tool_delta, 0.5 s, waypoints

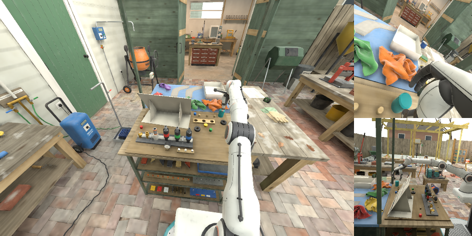R 413 596 868, 1 100 2, 42 -2 91, 62, tips 21 25 177, 34 108 178, 9 108 178, -14 57 94, -31 56 85. Base. Head 6 40. Camera 712, 0 64 77, 100 0 0

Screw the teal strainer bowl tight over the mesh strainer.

R503500533499500500499t500500500r500500500l500500500 B500500500
